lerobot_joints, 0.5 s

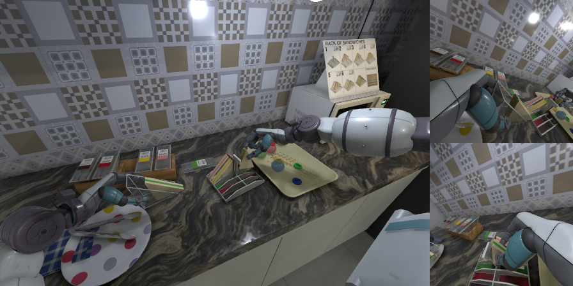R joints 96 98 -96 107 143 -27 -6, 576 -491 139, 10 75 -66, 99 -14 -1, 6, tips 22 40 152, 24 78 154, 9 56 79. L joints 45 27 -30 118 60 -58 54, 621 -67 143, -20 -84 -51, -97 22 2, 52, tips 21 -22 153, 30 -93 155, 6 -94 154. Torso joints 500. Base. Head -34 35. Camera 175 -50 596, 68 -46 -57, -56 -83 0
{"right_j1.pos": 96.2, "right_j2.pos": 97.8, "right_j3.pos": -96.0, "right_j4.pos": 107.2, "right_j5.pos": 142.9, "right_j6.pos": -27.4, "right_j7.pos": -6.2, "right_grip.pos": 5, "right_thumb_x.pos": 21.8, "right_thumb_y.pos": 40.5, "right_thumb_z.pos": 152.1, "right_index_x.pos": 23.7, "right_index_y.pos": 78.1, "right_index_z.pos": 153.7, "right_middle_x.pos": 8.7, "right_middle_y.pos": 55.7, "right_middle_z.pos": 79.1, "left_j1.pos": 44.6, "left_j2.pos": 27.0, "left_j3.pos": -29.6, "left_j4.pos": 118.0, "left_j5.pos": 59.7, "left_j6.pos": -58.2, "left_j7.pos": 53.6, "left_grip.pos": 43, "left_thumb_x.pos": 21.1, "left_thumb_y.pos": -21.8, "left_thumb_z.pos": 153.3, "left_index_x.pos": 29.8, "left_index_y.pos": -93.4, "left_index_z.pos": 154.6, "left_middle_x.pos": 5.7, "left_middle_y.pos": -94.1, "left_middle_z.pos": 154.1, "t1.pos": 499.9, "forward.pos": 0.0, "left.pos": 0.0, "turn_left.pos": 0.0, "pan.pos": -34.3, "tilt.pos": 34.8}

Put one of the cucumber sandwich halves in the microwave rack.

{"right_j1.pos": 95.2, "right_j2.pos": 96.3, "right_j3.pos": -98.8, "right_j4.pos": 106.2, "right_j5.pos": 145.7, "right_j6.pos": -24.6, "right_j7.pos": -11.4, "right_grip.pos": 0, "right_thumb_x.pos": 22.3, "right_thumb_y.pos": 44.8, "right_thumb_z.pos": 151.0, "right_index_x.pos": 24.2, "right_index_y.pos": 74.3, "right_index_z.pos": 152.7, "right_middle_x.pos": 8.7, "right_middle_y.pos": 55.8, "right_middle_z.pos": 79.1, "left_j1.pos": 44.6, "left_j2.pos": 27.0, "left_j3.pos": -29.6, "left_j4.pos": 117.9, "left_j5.pos": 59.8, "left_j6.pos": -58.2, "left_j7.pos": 53.5, "left_grip.pos": 31, "left_thumb_x.pos": 25.0, "left_thumb_y.pos": -60.9, "left_thumb_z.pos": 143.2, "left_index_x.pos": 29.4, "left_index_y.pos": -67.5, "left_index_z.pos": 148.5, "left_middle_x.pos": 5.8, "left_middle_y.pos": -80.3, "left_middle_z.pos": 150.4, "t1.pos": 500.0, "forward.pos": -0.1, "left.pos": 0.0, "turn_left.pos": 0.0, "pan.pos": -34.3, "tilt.pos": 34.8}
